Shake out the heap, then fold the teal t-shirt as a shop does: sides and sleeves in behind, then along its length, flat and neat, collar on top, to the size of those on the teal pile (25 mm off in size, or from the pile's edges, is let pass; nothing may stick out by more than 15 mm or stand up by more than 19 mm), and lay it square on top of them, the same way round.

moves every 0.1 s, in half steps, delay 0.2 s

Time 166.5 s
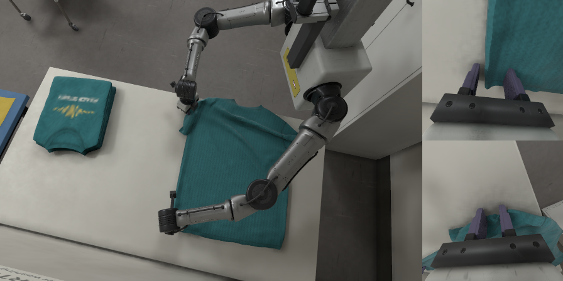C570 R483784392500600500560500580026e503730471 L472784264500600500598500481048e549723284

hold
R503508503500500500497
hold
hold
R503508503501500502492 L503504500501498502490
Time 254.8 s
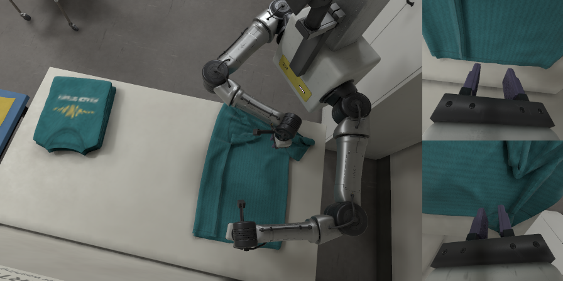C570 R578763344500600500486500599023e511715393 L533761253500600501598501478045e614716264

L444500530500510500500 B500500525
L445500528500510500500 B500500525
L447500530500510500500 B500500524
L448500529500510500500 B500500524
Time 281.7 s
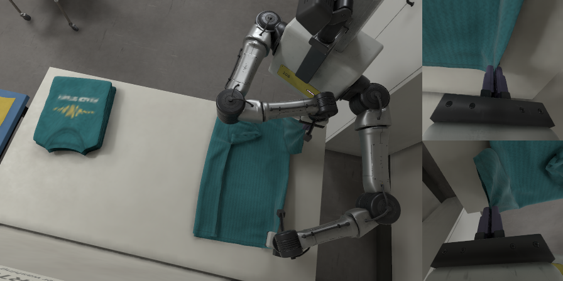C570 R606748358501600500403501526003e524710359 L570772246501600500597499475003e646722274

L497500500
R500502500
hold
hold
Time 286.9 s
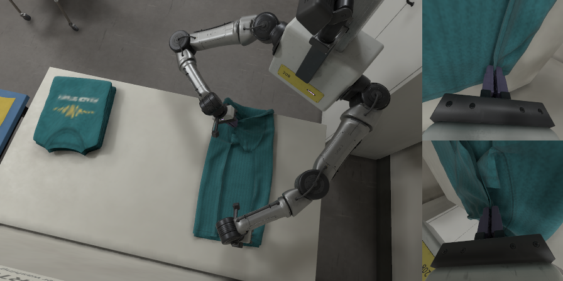C570 R537776372563576486424564509003e477745454 L545781251549587489585450485003e594725293

R499502511 L498500491
R498502513 L497500490
R498502510502500499515 L496500493500500500515
hold
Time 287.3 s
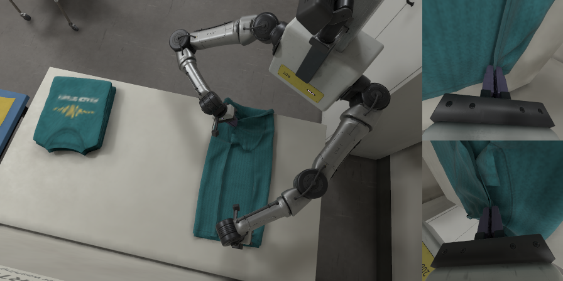C570 R537776373563577486424564509003e477745455 L545781249549587490585450485003e592725293

hold
hold
hold
hold
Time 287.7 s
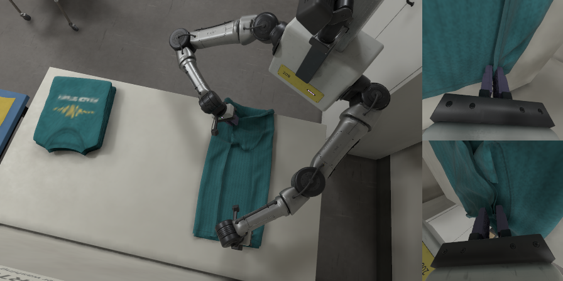C570 R536777374563576486424565510018e477744456 L545781249549587490585450485011e591725295

hold
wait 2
R485484505 L488482502
R471466506500500503503 L477464504500500503497
R467454504502500512500 L473450505502502512500
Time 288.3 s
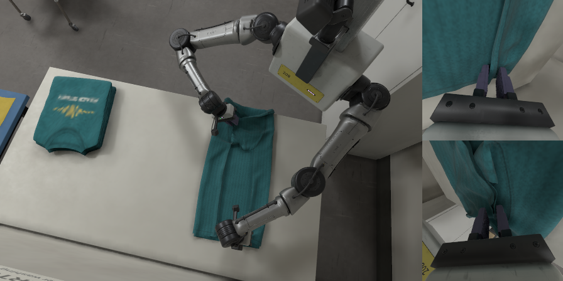C570 R536776374563576486424565510018e477744456 L545781249549587490585450485018e591725295

R476454502505502522497 L480448504504502520500
R489458496508504530500 L494452500506502529507
R496466493509504535493 L501462502509502535500e575476444
R498472491510504536500 L505470503510502536500
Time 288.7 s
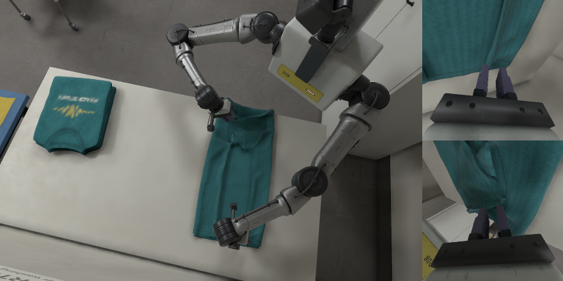C570 R530768375557581487419558511021e474738456 L540772250542590490589457483015e592720293

R497478490511504538500 L508474503511502538497
R500484487510504533500 L513482502510502536500
R504492486508504528500 L518490500508500530500
R504496489506502519500 L517496501507500520500
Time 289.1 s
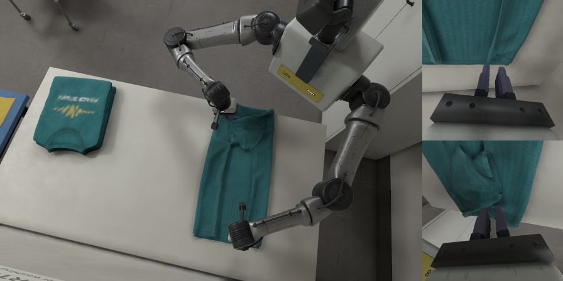C570 R530762374533594492407534517014e472733445 L540765250517598496596482480015e609716282

R500498494503502513503 L510498502505502512500
L501500502502500506500
R500500500501500502500
L500500500
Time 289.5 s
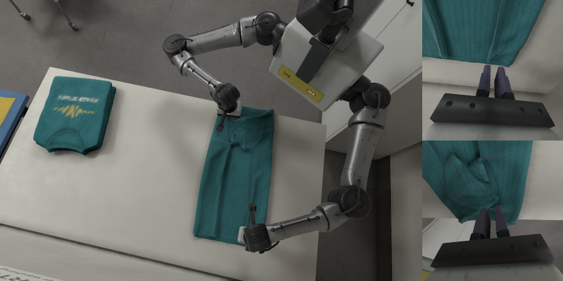C570 R530760371518598496404518521014e472731436 L544763250501600500598499479012e620718278

R500500500500500500496
hold
hold
R500500500500500500506
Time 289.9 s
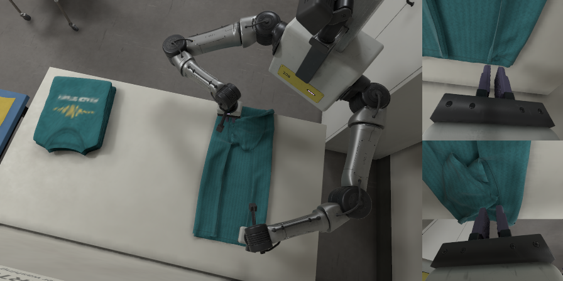C570 R530760371517599496404517521017e472731435 L544763250500600500598500479012e621718277

hold
hold
B500500504
B500500515
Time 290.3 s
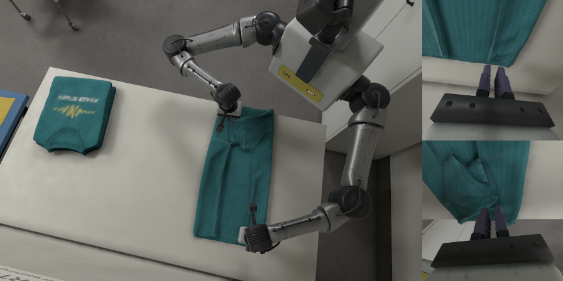C570 R530760371517599496404517521013e472731435 L544763250500600500598500479012e621718277

B500500532
B500500547
B500500559
B500500567
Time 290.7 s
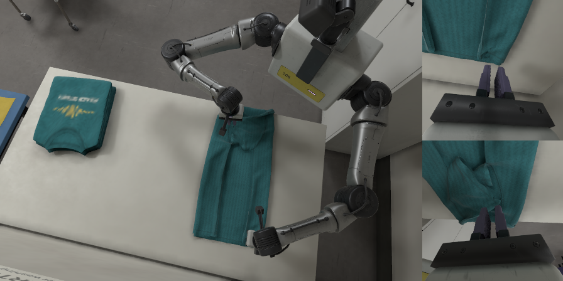C570 R533760366517599497403517515013e471731429 L554763247500600500599500485012e627718278

B500500570
B500500567
B500500561
B500500551
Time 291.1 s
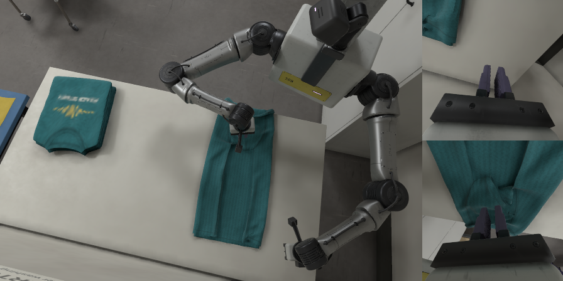C570 R544760351517599500402517495013e471731402 L588763238500600500600500505012e652718283

B500500536
B500500520
hold
hold
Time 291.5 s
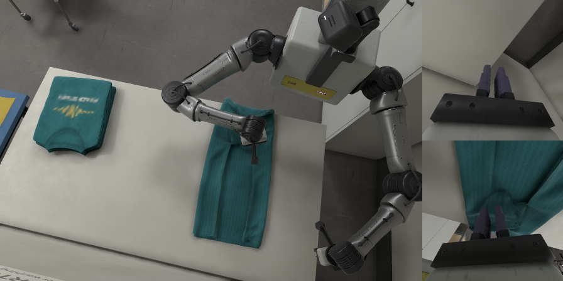C570 R553760343517599503403517482013e474731380 L612763236500600500598500518012e672718291

hold
hold
hold
R495498491500506500500 L493498501500506500500
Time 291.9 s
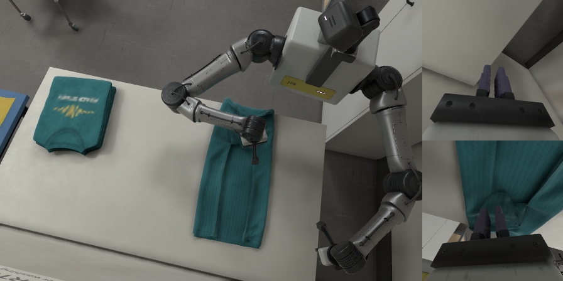C570 R553760342517599503403517482013e474731379 L612763237500600500598500519012e673718291

R487498479501514502505 L484496503498514501503
R476494463501524502500 L473494505497524503500
R470492449503532503500 L464492504495532504505
R468492444503536503500 L460490505497536505500
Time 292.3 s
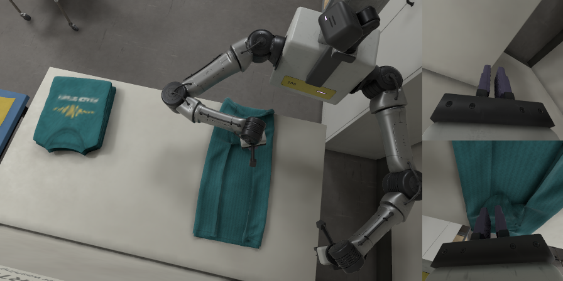C570 R552760340517599502402517486013e474731379 L611763237500600500599500514012e672718291

R466492442503536503500 L460488505498536504500
R465492443503536503500 L460488505497536503500
R466492445503536503504 L460490505495536504505
R466494445503538503500 L458490507495536504500
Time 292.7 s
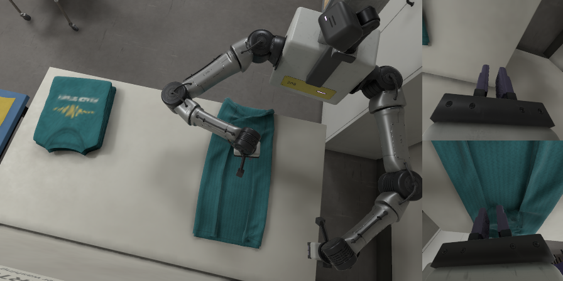C570 R544758327515599500402515515018e474729378 L602761238496600498599503486017e667718291

R468492444501536502500 L461490507495536504500
R468492444500536503500 L461490507495538504500
R466492445501536504504 L461490507495536504504
R466494445503536503500 L458490507497536505500e474490501
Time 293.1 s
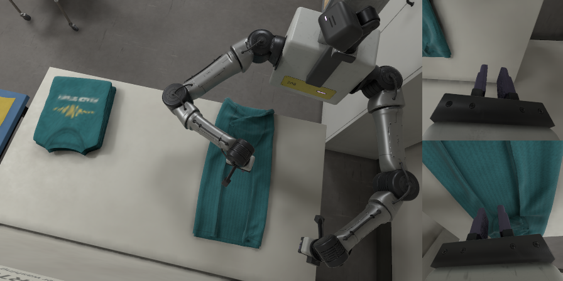C570 R537757315513599498410513541022e476728375 L593758240492600496591505459022e662717291

R468492444503536503503 L458490507497536505500
R466492442503538503500 L460490505497536503500
R468492444503538503500 L461490507497536503505
R466492445503536503500 L460490508495536504500
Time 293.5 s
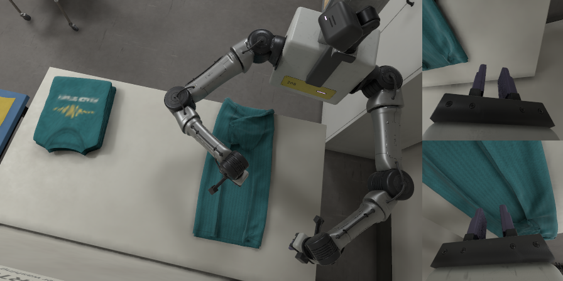C570 R530755303510599497424510564029e478726371 L584756241488599496577507436026e657715291

R466492445501536504504 L460490508495536504500
R466492445501536504500 L460490505495536504500
R466494445503536503500 L460490505497536505504
R466492445503536503500 L460490508497536505500
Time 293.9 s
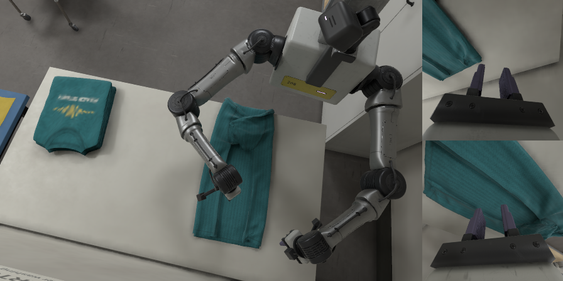C570 R523754293508600497441507581033e482724365 L577754242485599497559506420031e650714292

R468492444501536504505 L460490508495536504500
R468492444501536504500e530480467 L461490507495536504500
R466492445503536503500e533474464 L461490507497536503504
R465492443503536503500 L460490508497536503500
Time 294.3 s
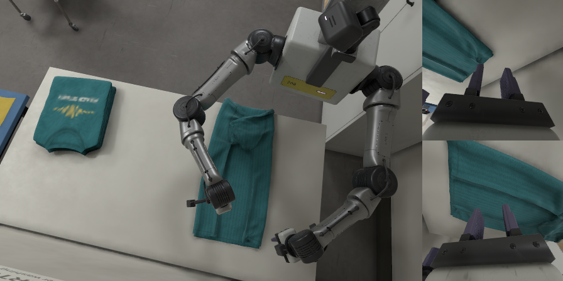C570 R516752281505600498465504594038e487721358 L568752244481598498535505407035e642713293

R466492445501538504504 L458488507495536504503
R468494444501538504500 L460488508497536505500
R468492444500536503500 L461490507497536505500
R471494448501532502500 L464492507495534504500
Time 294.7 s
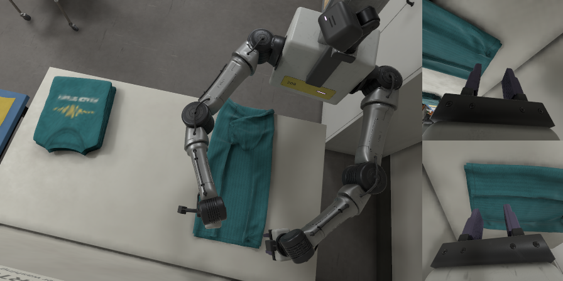C570 R508750268502600499495501600042e496716350 L559750245479598502505503400042e633712296

R475494455503528503500 L468492506497528503500
R481496469501520504500 L478494505497520503500
R490496482500512503505 L488496502498512501505
R495498491
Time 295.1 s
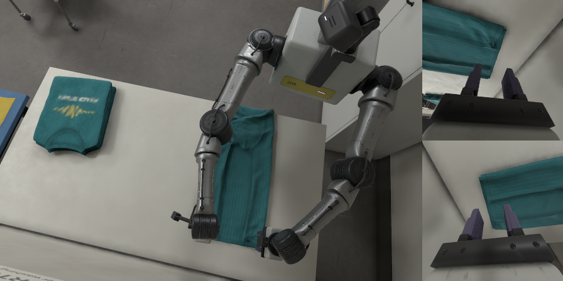C570 R502749257501600501518499598042e512710339 L551748247477597505482501402042e622709300

hold
L500500500
R500500500498500501497 L500500500500500500505
L500500500500500500497
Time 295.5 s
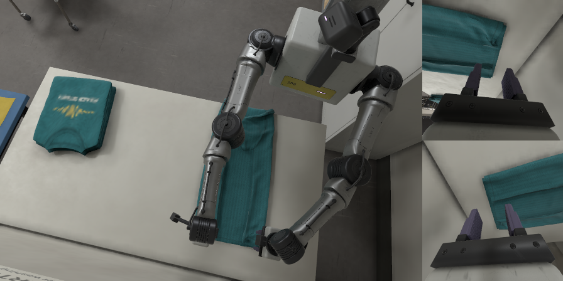C570 R501749256500600500521500598047e521706335 L550748247477597505479500402044e620708302

hold
R500500500500500500507
hold
hold
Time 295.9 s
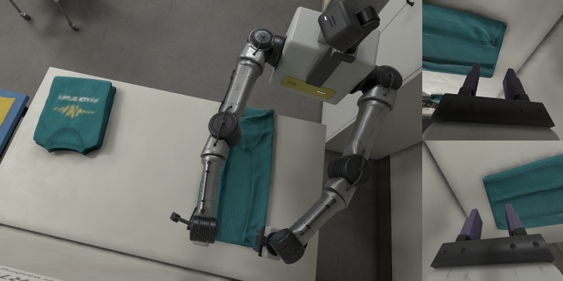C570 R501749256500600500521500598044e519707336 L550748247477597505479500402044e620708302

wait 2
R500504500 L500504500
R500516500e510512497 L500516500e502512499
R500532500e510530497 L500532500e502530499
R503546500e506546498 L502546499e502546499
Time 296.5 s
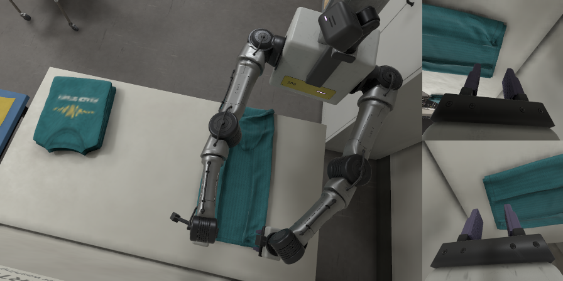C570 R501749256500600500521500598044e519707336 L550748247477597505479500402044e620709302

R501554502e500550500 L501554502e502552499
R498560501e498554501 L498562501e502554499
R498554501500500500500e498552501 L500556500e502552499
R500548500e500548500 L500548500e500548500
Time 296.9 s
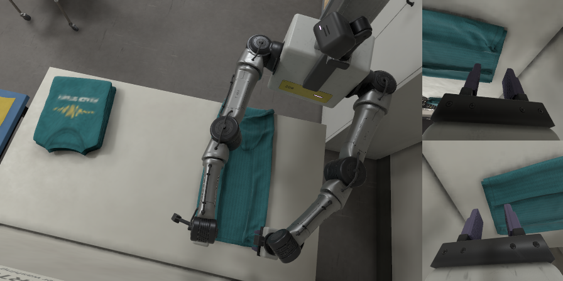C570 R501758256500600500521500598044e520715335 L550757247477597505479500402044e620717302

R502542499e500544500 L500540500e500544500
R500534500e502538499 L500532500e500538500
R500516500e502522499 L500516500e500522503
hold
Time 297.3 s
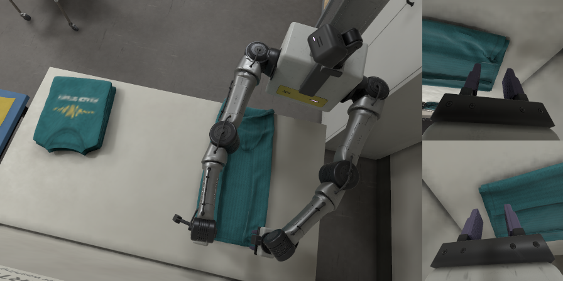C570 R501769256500600500521500598044e520726335 L550768247477597505479500402044e620728302

R499498498 L499500498
hold
hold
R499508498500500500504 L502506499499500498500
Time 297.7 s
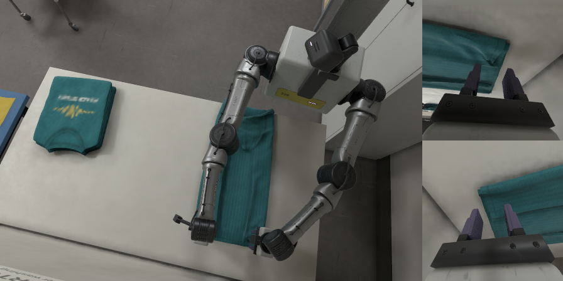C570 R501771256500600500521500598044e520729335 L550770247477597505479500402044e620730302

R495514494497498500503 L502514493496498498505
R494522490494496502500 L504524489495496497500
R489530491494496502500 L505532488493496495503
R492534494496496501500e510514497 L502536493493496495500
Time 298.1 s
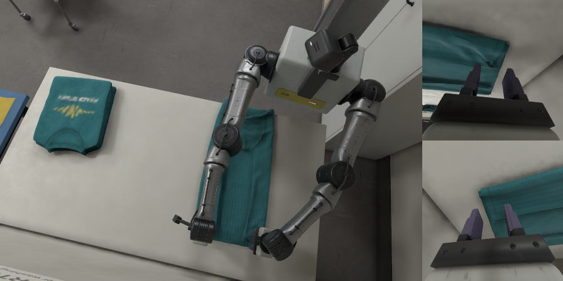C570 R500772255500600499521501598044e523728334 L550771247477597504479499402044e619731302

R496536495496498501500e500518500 L500536497495498497500
R500534497497498500500e496518501 L502532499
R500528500e503514500 L500528500
R500520500e500512500 L500520500
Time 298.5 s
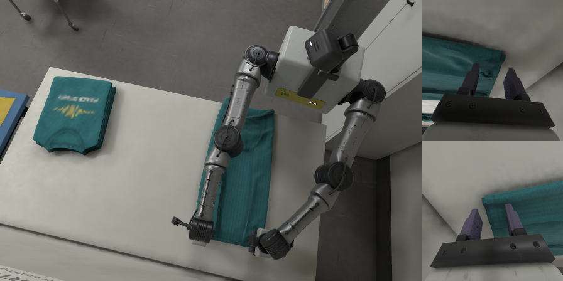C570 R499779254499600495518505598047e524732334 L551779245480598499482496402049e619734302

R502514499e493512504 L500512500
L500506500
hold
hold
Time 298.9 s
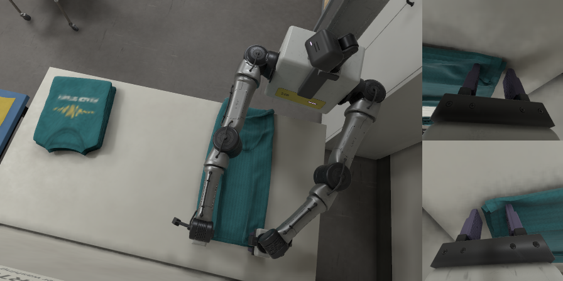C570 R499783254499600495518505598047e523734334 L551783245480598499482495402047e619736302

R500506503500500500500 L501506502502500499500
R501506507503500500500e503502500 L501506504504500499500
R502508512507500499500 L503506510507500499500
R505508515509500498500e500502500 L506506513507500499500
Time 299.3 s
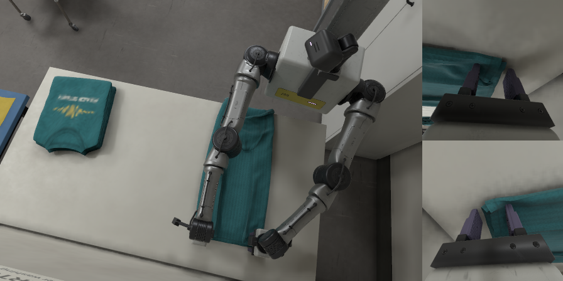C570 R499783254499600495518505598047e523734334 L551783245481598500482496402047e618736303

R503506513e493506504 L506506513509498498500
L503506513509498498500
R500506506 L501504510507500499500
R501506507503500500500 L501504507
